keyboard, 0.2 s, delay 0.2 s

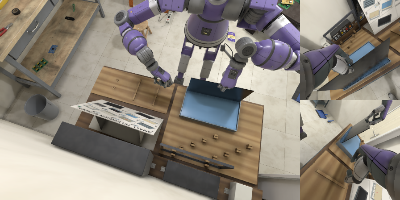R 13 887 452, -9 95 -30, 94 -1 -33, 17, tips 17 25 107, 17 69 108, 6 43 74, -10 40 66. L 311 796 400, 5 99 15, 35 -16 92, 0, tips 15 -39 124, 23 -53 125, 6 -52 125, -10 -43 56. Camera 1853, -6 92 38, 100 7 0

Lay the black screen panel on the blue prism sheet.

R> x1 L> a1 s6 i2 q1 l1 thumb 0 13 5 index 1 -6 2 middle 0 -5 3
